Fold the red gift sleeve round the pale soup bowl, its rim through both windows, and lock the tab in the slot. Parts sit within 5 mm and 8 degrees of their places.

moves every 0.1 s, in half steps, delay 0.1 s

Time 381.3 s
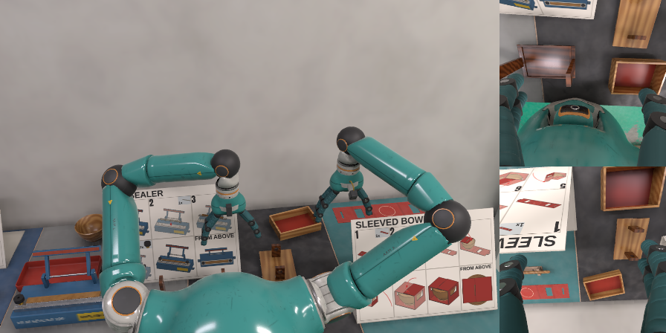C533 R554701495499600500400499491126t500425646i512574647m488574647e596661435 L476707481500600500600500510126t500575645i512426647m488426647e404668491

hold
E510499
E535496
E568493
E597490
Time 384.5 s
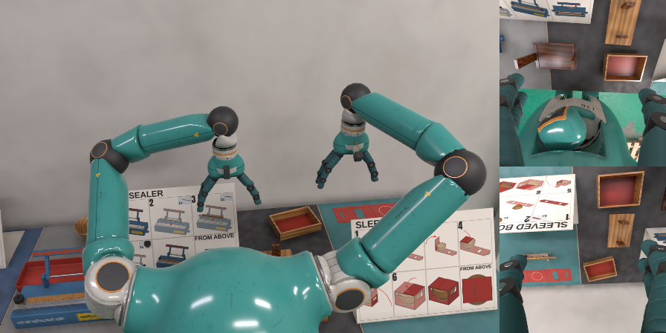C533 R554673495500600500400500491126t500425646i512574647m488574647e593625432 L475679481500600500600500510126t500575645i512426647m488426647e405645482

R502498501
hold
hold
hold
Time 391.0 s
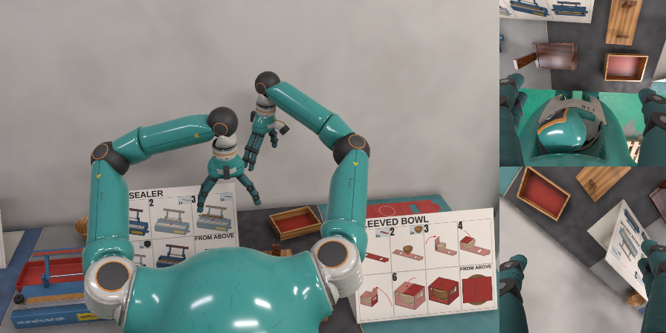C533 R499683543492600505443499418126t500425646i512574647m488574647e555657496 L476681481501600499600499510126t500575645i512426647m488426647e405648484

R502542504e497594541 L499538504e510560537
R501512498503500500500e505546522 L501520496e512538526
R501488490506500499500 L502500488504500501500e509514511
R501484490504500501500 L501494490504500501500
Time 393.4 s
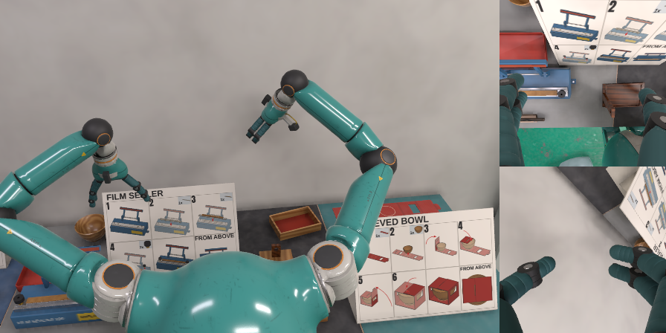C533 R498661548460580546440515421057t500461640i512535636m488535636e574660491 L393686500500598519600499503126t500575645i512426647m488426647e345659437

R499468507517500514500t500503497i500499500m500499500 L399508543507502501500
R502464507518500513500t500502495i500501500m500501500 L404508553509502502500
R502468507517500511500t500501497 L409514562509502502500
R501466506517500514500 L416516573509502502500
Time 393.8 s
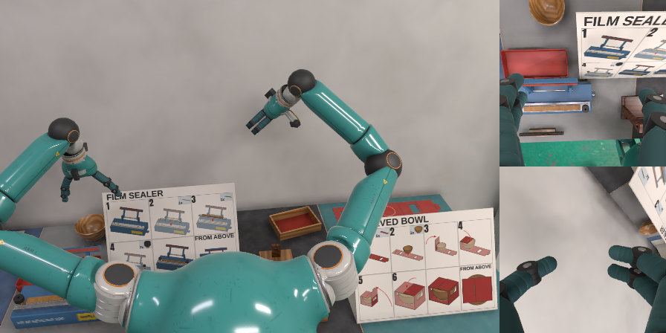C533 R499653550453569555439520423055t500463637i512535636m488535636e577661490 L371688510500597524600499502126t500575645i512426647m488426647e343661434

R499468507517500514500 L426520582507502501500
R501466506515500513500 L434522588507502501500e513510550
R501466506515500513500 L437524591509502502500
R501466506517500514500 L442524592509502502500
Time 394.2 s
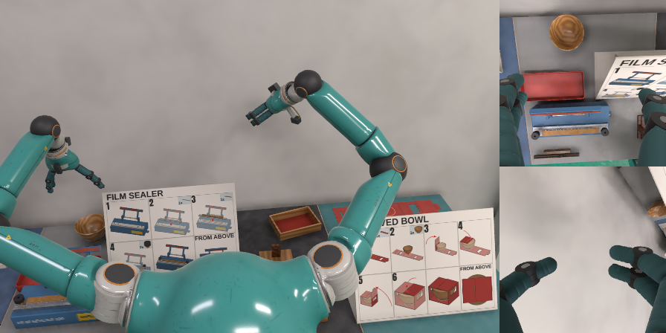C533 R498645551447556564436523426056t500463635i512536636m488536636e580662488 L353693530501596529600499500126t500575645i512426647m488426647e345664444

R501466506517500514500 L446536590506502502500
R501468508518500513500 L454550587506502502500
R499468507518498513500 L468572572506500502500
R499468507515498513500e512504492 L484590557504500501500
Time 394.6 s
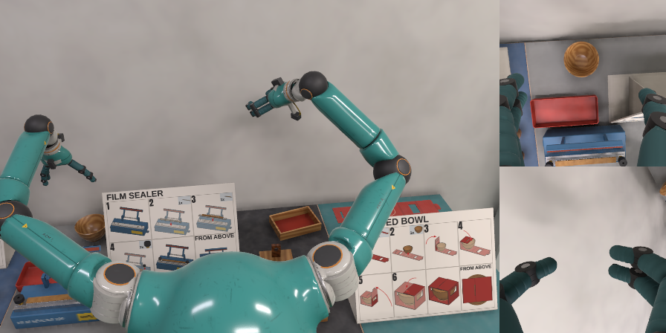C533 R498637553442541570434526429056t500463635i512536636m488536636e582664487 L342704547500595532600500499126t500575645i512426647m488426647e351669457

R499466504515500513500 L499602541
R501466506517500514500 L511608527503500500500
R499468507517500514500 L516612518
R499468507517500514500 L516608516
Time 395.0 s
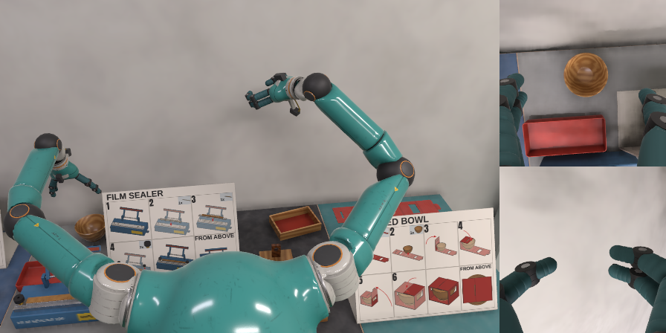C533 R498630555438527574431528433056t500463635i512536636m488536636e584665486 L343726554500594533600500499126t500575645i512426647m488426647e351679461

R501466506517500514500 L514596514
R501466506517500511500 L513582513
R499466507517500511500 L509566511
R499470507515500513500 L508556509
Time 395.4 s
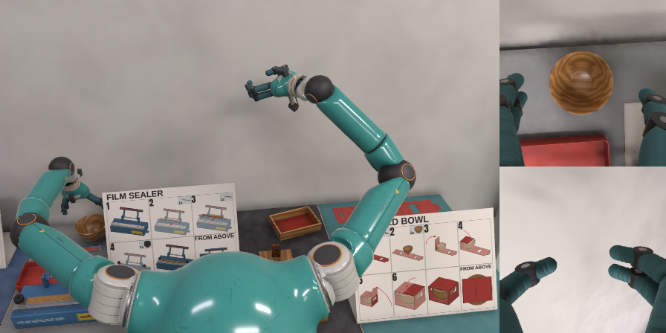C533 R498623556436514576429529436056t500463635i512536636m488536636e584666486 L346743557501594534600500498126t500575645i512426647m488426647e353687463

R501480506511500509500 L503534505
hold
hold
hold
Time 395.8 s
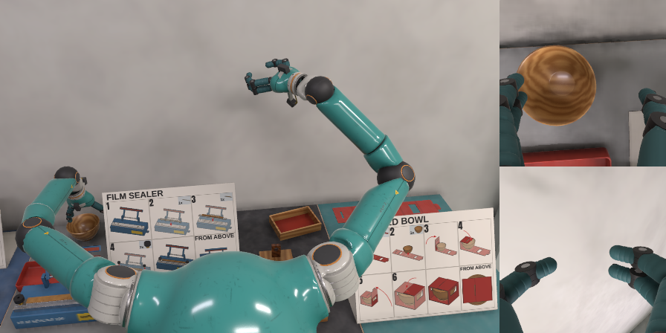C533 R498619557436506577428530437056t500463635i512536636m488536636e584667487 L346749558500594534600500499126t500575645i512426647m488426647e353689464

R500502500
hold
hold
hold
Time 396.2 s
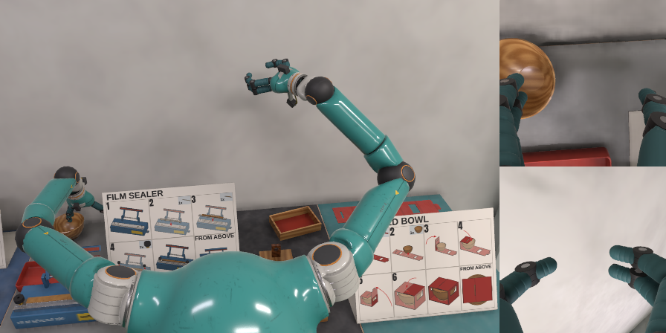C533 R498619557436506577428530437056t500463635i512536636m488536636e584667487 L346749558500594534600500499126t500575645i512426647m488426647e353689464

L472500503504492501500
L444502505507484501500
L431504505509480502500
L432506506509480502500
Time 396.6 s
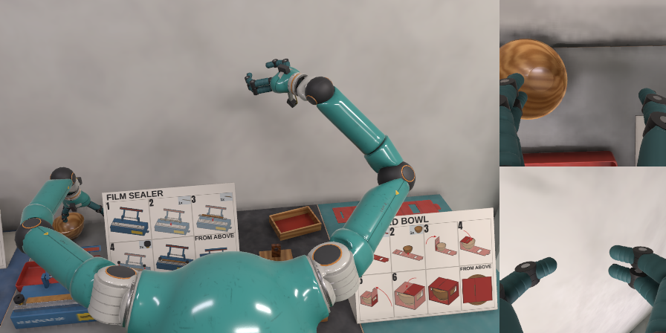C533 R498619557436506577428530438056t500463635i512536636m488536636e584667487 L338749558497593537600500506126t500575645i512426647m488426647e353690463

L432506506509480502500
L437508507509480502500
L456518505507486501500
L475530502503492500500
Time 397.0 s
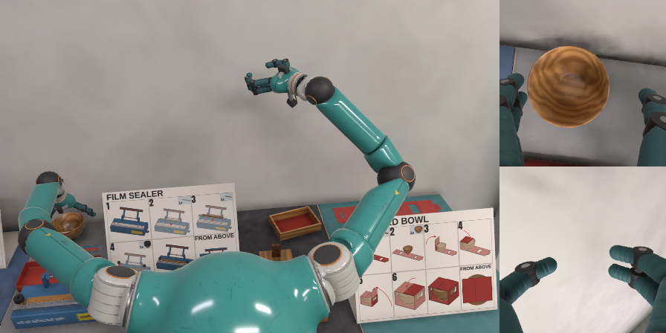C533 R498619557436506577428530438056t500463635i512536636m488536636e584667487 L325751560491590542598500521126t500575645i512426647m488426647e355692465

L489534501
L497532500
L502530501502500501500
L502526501
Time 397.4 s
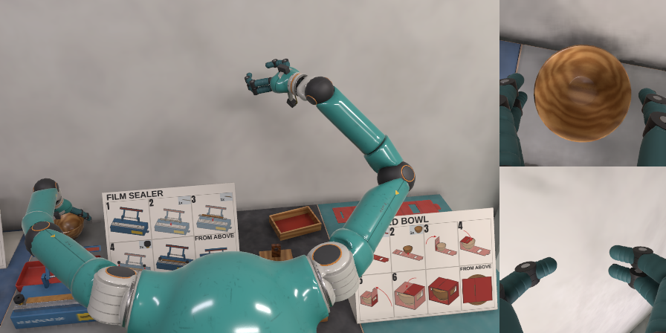C533 R498619557436506577428530438056t500463635i512536636m488536636e584667487 L322758560490590542597500523126t500575645i512426647m488426647e356696467

L500516500
hold
hold
hold
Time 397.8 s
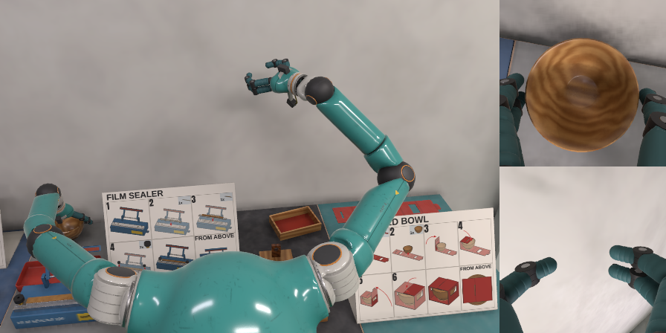C533 R498619557436506577428530438056t500463635i512536636m488536636e584667487 L323761560490590543597500523126t500573646i512428647m488428647e356697467

Lt500496500i500504500m500504500
Lt500488500i500512500m500512500
Lt500488500i500512500m500512500
Lt500490500i500511500m500511500
Lt500493500i500510500m500510500
Lt500494500i500504500m500504500
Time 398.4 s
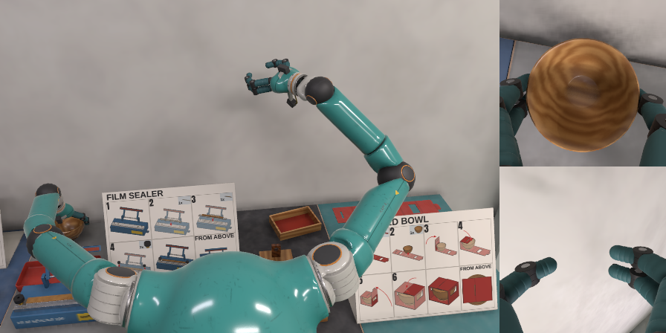C533 R498619557436506577428530438056t500463635i512536636m488536636e584667487 L323760560490590543597500523104t500562646i512440647m488441647e356697467

Lt500507500i500498500m500504500
Lt500502501i500503501m500501500
Lt500496502i500508501m500505501
Lt500486502i500511501m500507501
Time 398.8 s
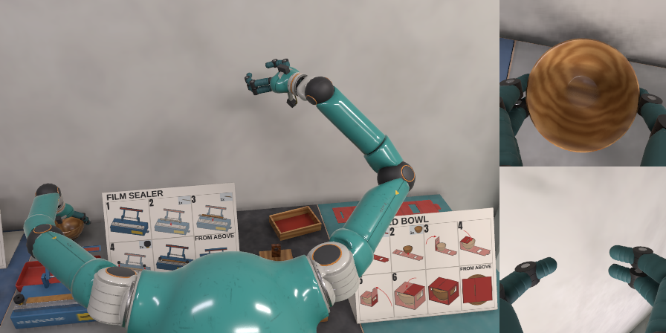C533 R498619557436506577428530438056t500463635i512536636m488536636e584667487 L323760560490590543597500523105t500564646i512440647m488443647e356697467

Lt500485502m500508501
Lt500485502i500512501m500510501
Li500513501
Lt500488501m500511500
hold
L500496500
L500478497
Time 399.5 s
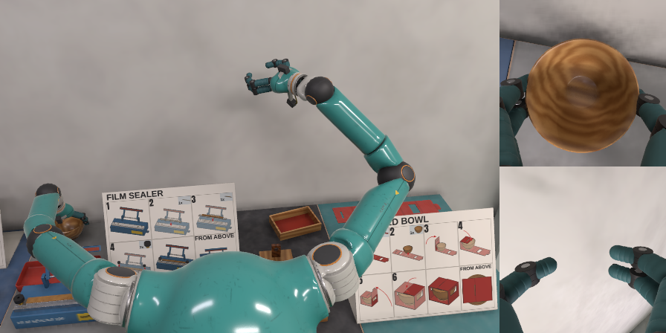C533 R498619557436506577428530438056t500463635i512536636m488536636e584667487 L323760560490590543597500523103t500562645i512440646m488443646e356697467

L501456496
L502432491
L503414490
L506398487500502500500
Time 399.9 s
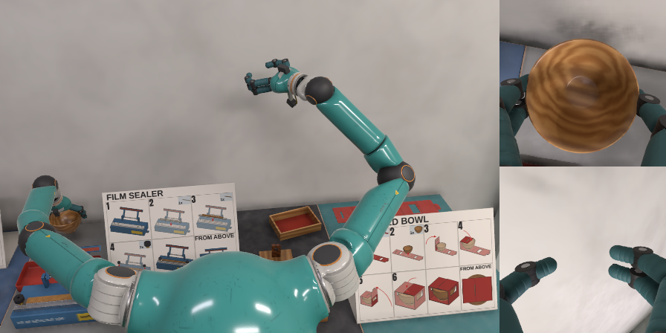C533 R498619557436506577428530438056t500463635i512536636m488536636e584667487 L323744558490590543597501523103t500562645i512440646m488443646e352690463

L512392486498504499500
L515390489498506499500
L517390488500506500500
R500500500 L519392487500506500500
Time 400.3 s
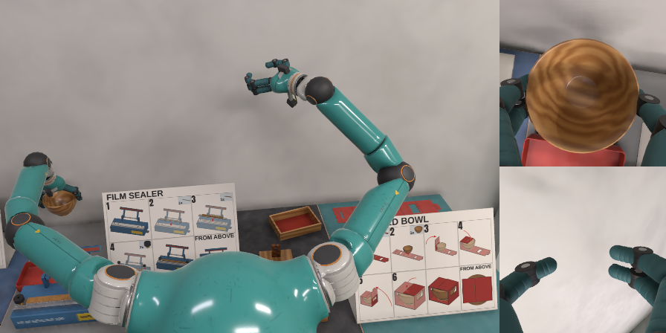C533 R498619557436506577428530438056t500463635i512536636m488536636e584667487 L326723556491590543598500519103t500562645i512440646m488443646e350679459

L523392485500506500500
L534396484500508500500
L547402484500506500500
L565416481498506499500
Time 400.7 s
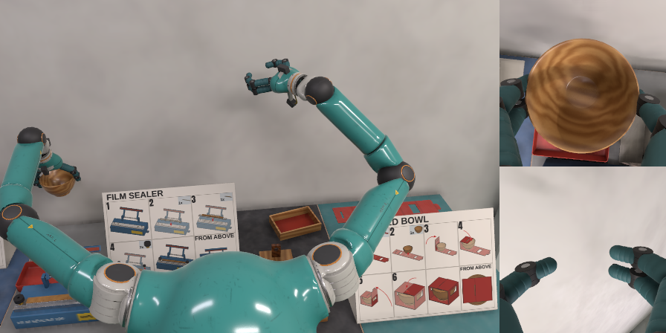C533 R498619557436506577428530438056t500463635i512536636m488536636e584667487 L333701552493590544599501514103t500562645i512440646m488443646e350670456

L581430481498506499500
L590442479500508500500
L589450481500508500500
L556470486
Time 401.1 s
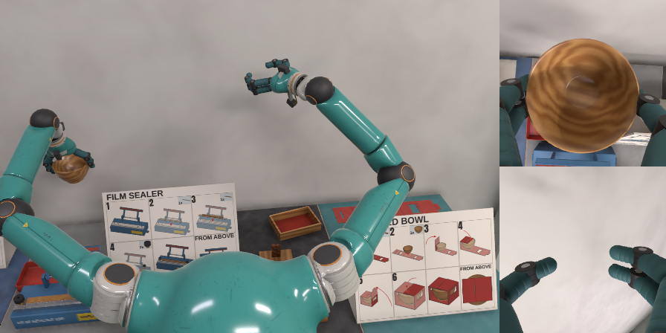C533 R498619557436506577428530437056t500463635i512536636m488536636e584667487 L351688548495590544600501510103t500562645i512440646m488443646e350665454

L521490497
hold
hold
hold
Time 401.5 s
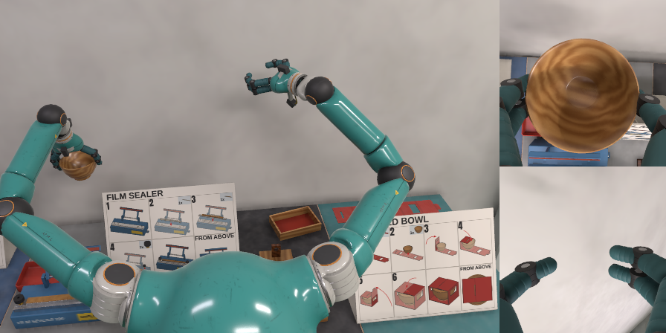C533 R498619557436506577428530437056t500463635i512536636m488536636e584667487 L354687547496590544600500509103t500562645i512440646m488443646e350665454

R502498501500500503500
R502492504503502505500
R502484510505506509500e500490497
R501474514507506514500e501488496
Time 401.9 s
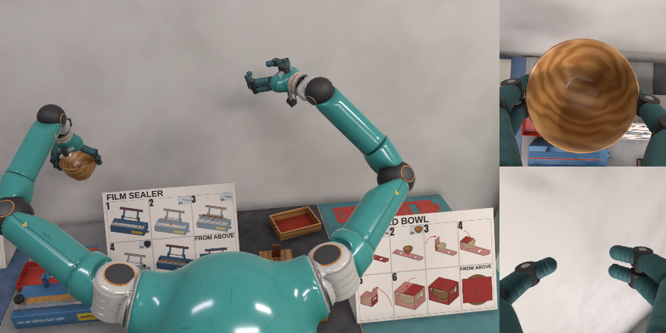C533 R498616558438500578425528440056t500463635i512536636m488536636e584667487 L354687547496590544600500509103t500562645i512440646m488443646e350665454

R503464515512506517500e501488496
R501460514515506520500e501490496
R501454511519504524500e502488494
R496448505521500525500e504488493
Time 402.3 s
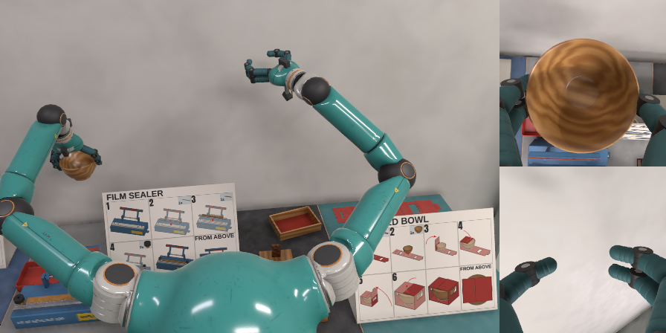C533 R499608561442484580419523445056t500463635i512536636m488536636e584664486 L354686547496590544600500509103t500562645i512440646m488443646e350665454

R493452499522494524500e504488493
R485450487526488522500e503480490
R477464481524482515500e502482491
R468474470524474509500e501484493
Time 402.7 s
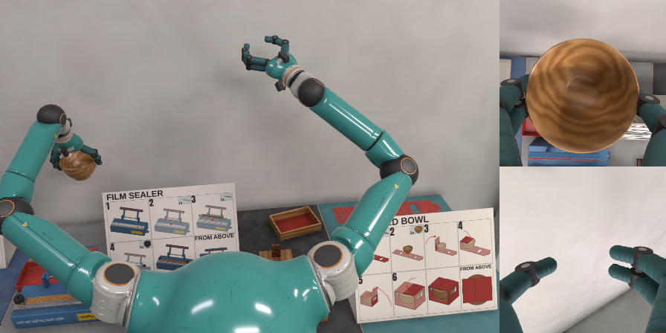C533 R495598559439462570421520443056t500463635i512536636m488536636e584660484 L354687547496590544600500509103t500562645i512440646m488443646e350665454

R461490465520470501500e502482491
R455518463513466490500e504486493
R453540463507464482500e505486491
R453560466499464473500e505482488
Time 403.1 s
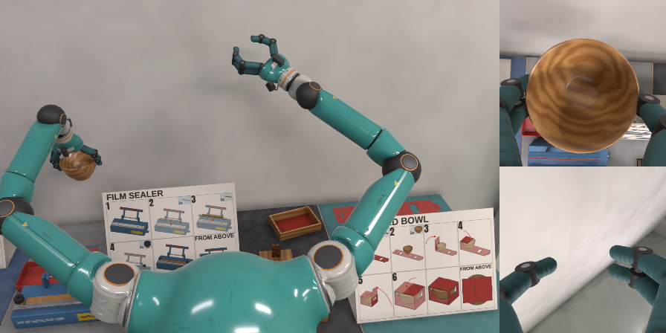C533 R486600550423460549438531428056t500463635i512536636m488536636e585657482 L354687547496590544600500509103t500562645i512440646m488443646e350665454

R461582472491466464500e503480487
R470614483480470452500e504480485
R488616490476480451500e506480484
R503626500470488452500e504482485
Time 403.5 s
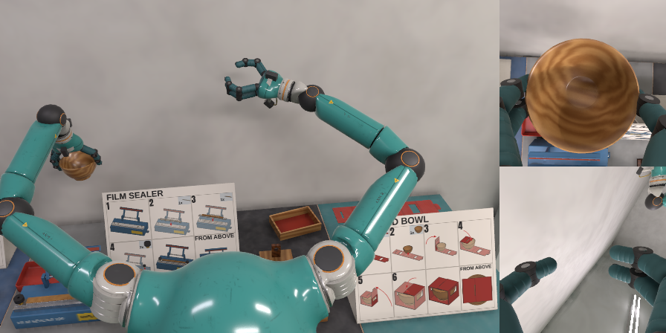C533 R479622546407490534465536414056t500463635i512536636m488536636e586654479 L354686547496590544600500509103t500562645i512440646m488443646e350665454

R519626508467496452500e505488488
R534620513467504452500e503488490
R544614516466510453500e505490488
R551594514471514457500e501484490
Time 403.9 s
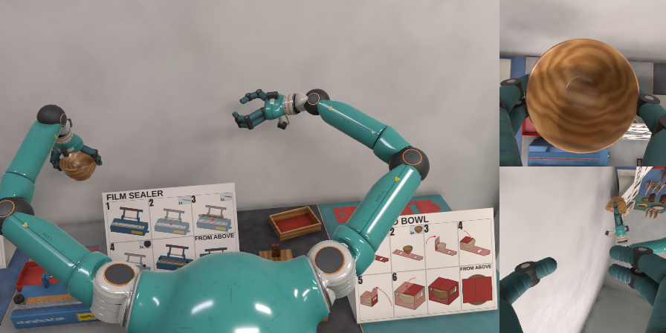C533 R485649548411530533474524407056t500463635i512536636m488536636e587651476 L354686548496590544600500509103t500562645i512440646m488443646e350665454

R552584515474516463500e501490493
R549564513480516471500
R542556512482514477500
R530534507487510484500
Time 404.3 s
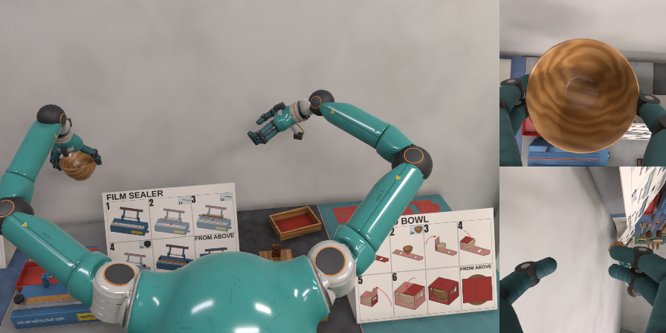C533 R496665551424554535467515407056t500463635i512536636m488536636e588650475 L354687547496590544600500509103t500562645i512440646m488443646e350665454

R517520504493506489500
R507508501
hold
hold
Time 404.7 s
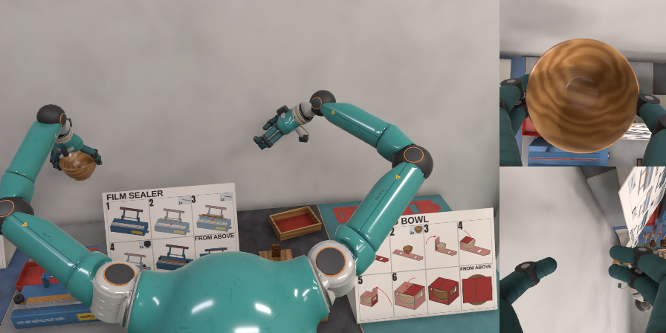C533 R499668552428559536466514407056t500463635i512536636m488536636e588649475 L354687547496590544600500509103t500562645i512440646m488443646e350665454

hold
B500499500
B500497500
B500494500
B500491500
B501489499
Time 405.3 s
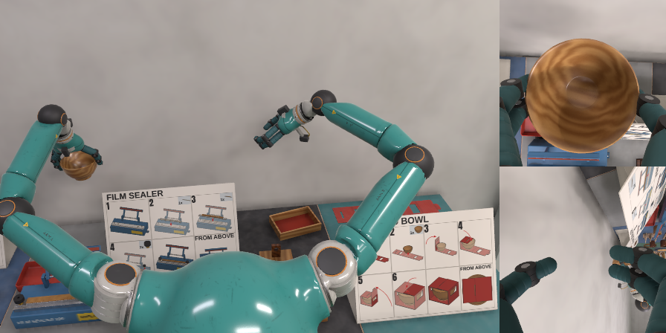C533 R501668552428559536466514407056t500463635i512536636m488536636e590649475 L356687548496590544600500509103t500562645i512440646m488443646e353665454

B501486499
B501484500
B501482500
B501480499
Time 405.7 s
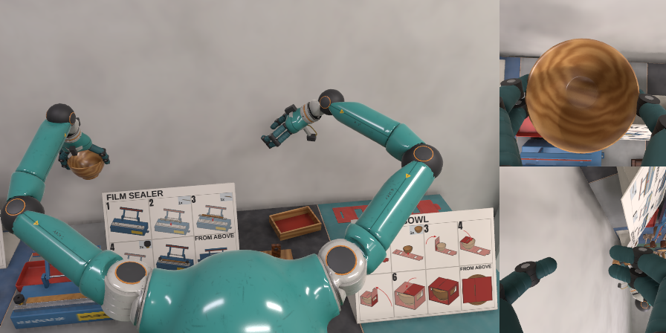C533 R507668553428559536466514407056t500463635i512536636m488536636e597649476 L362687549496590544600500509103t500562645i512440646m488443646e359665455

B500477499
R502500501 B501475499
B501473499
B501471499
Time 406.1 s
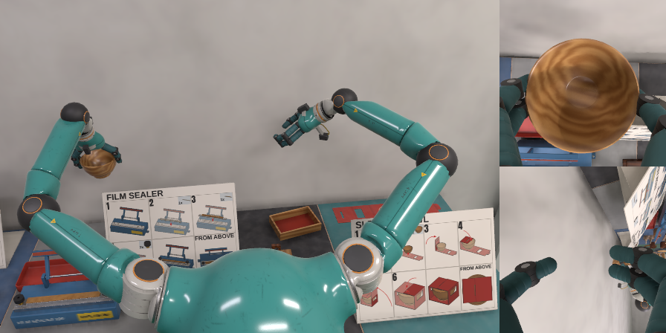C533 R517667554428559536465514407056t500463635i512536636m488536636e607649477 L372687550496590544600500508103t500562645i512440646m488443646e370665457

B501470499
B502468499
B502466499
B501465499
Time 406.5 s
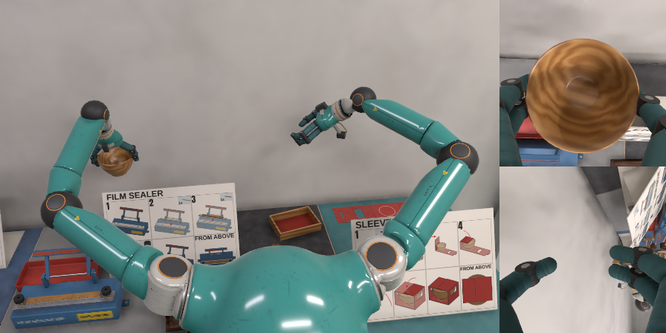C533 R531668556428559536465514407056t500463635i512536636m488536636e621649478 L386687552496590544600500508103t500562645i512440646m488443646e384665459

B501464499
B501463499
Li500512501m500512501 B502462499
B502461498
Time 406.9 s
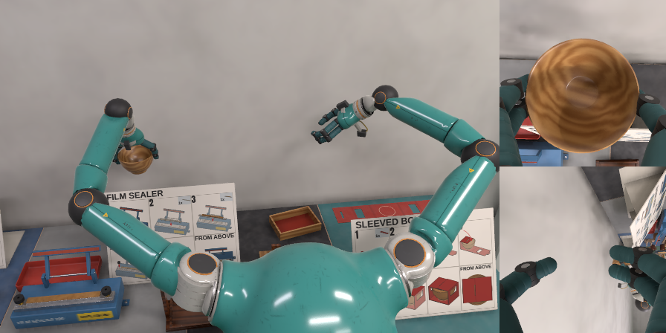C533 R549668558428559536465514407056t500463635i512536636m488536636e637649480 L404687555496590544600500508103t500562645i512440646m488443646e400665462

B502460498
B501460499
B501460499
B502459499
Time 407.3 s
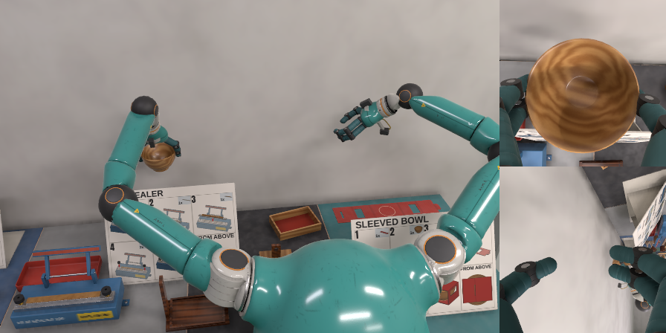C533 R565668560428559537464514408056t500463635i512536636m488536636e655649481 L420687557496590544600500507103t500562645i512440646m488443646e417665464

B502459499
B502460499
B501460498
B501461498
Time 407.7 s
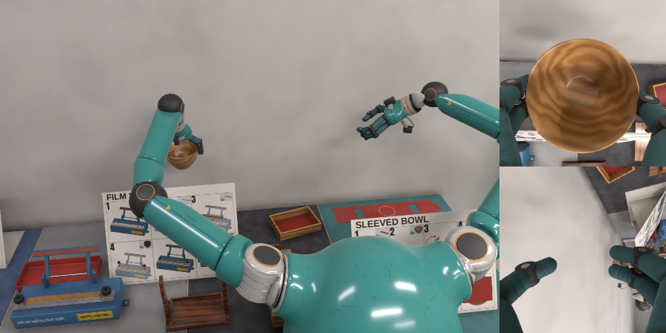C533 R583668562428559537464514408056t500463635i512536636m488536636e673649483 L438687560497590544600500507103t500562645i512440646m488443646e435665467

B501462499
B502462499
B502463499
B502464499
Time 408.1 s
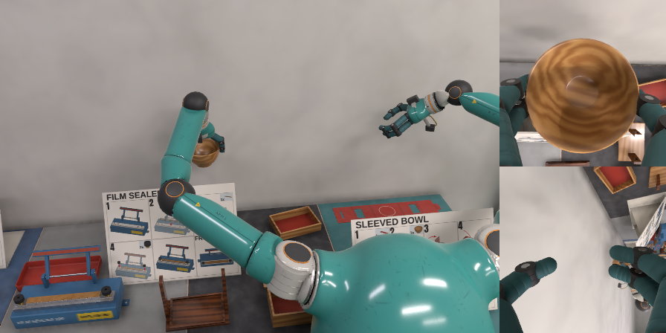C533 R602668564428559537464514408056t500463635i512536636m488536636e689649484 L457687563497590544600500507103t500562645i512440646m488443646e451665469

B501466499
B501467499
B501469499
B501471499
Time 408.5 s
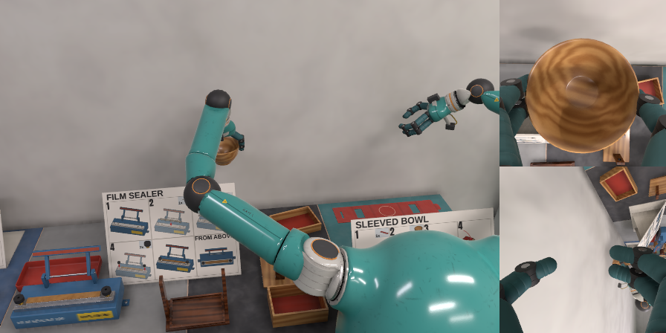C533 R615668565428559537463514408056t500463635i512536636m488536636e704649486 L470687564497590544600500506103t500562645i512440646m488443646e466665471

B501473499
B501474499
B501476499
B501478499
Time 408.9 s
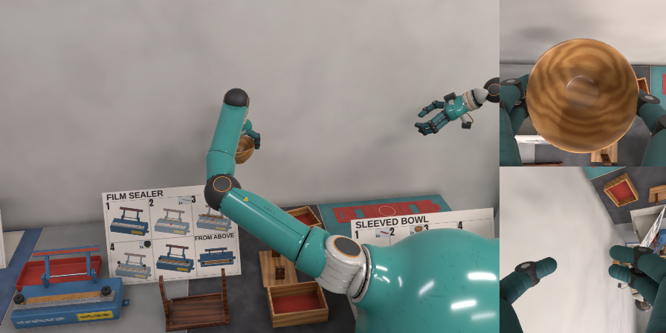C533 R627668566429559538463514408056t500463635i512536636m488536636e715649486 L482687566497590544600500506103t500562645i512440646m488443646e477665473

B501481499
B501483499
B501486500
B500488500
